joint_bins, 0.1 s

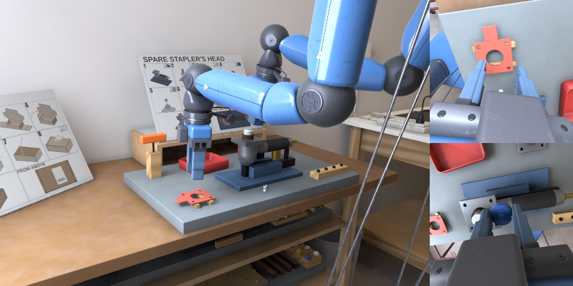R joints -37 14 97 -7 -102 36, 471 42 206, 20 0 -98, -2 -100 0, 32. L joints 10 -2 99 -1 -95 61, 427 282 107, 4 3 -100, 94 -33 2, 45. Torso joints 845. Base. Camera -310 746 419, 79 -56 -27, -57 -82 2

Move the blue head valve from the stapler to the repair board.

138 123 129 130 133 119 2 122 127 133 127 125 120 122 128 128 128 128
